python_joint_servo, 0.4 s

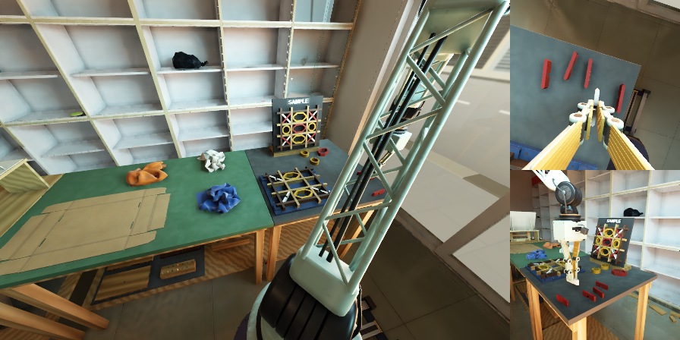R joints 89 35 100 -1 44 27, 45 -776 98, -1 -1 -100, -91 42 0, 8. Torso joints 28. Base. Camera 37 145 651, 52 -59 -61, -75 -66 0
arm.servo_j([1.548, 0.614, 1.752, -0.013, 0.766, 0.470])
arm.gripper.move(0.008)
torso.move(0.028)
base.move(0.000, 0.000, 0.000)

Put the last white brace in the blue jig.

arm.servo_j([1.428, 0.571, 1.843, 0.002, 0.727, 0.373])
arm.gripper.move(0.000)
